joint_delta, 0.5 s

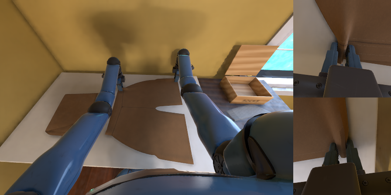R joints 16 59 41 0 -100 -91, 705 -394 15, 1 0 -100, 97 -25 1, 19. L joints -14 56 47 0 -103 -91, 701 60 15, 0 0 -100, -97 26 0, 20. Torso joints 488. Base. Head -12 52. Camera 102 -16 627, 60 -13 -79, -21 -98 0

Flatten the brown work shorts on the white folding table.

R501480535500483499490 L501480534500487499488 B500500500
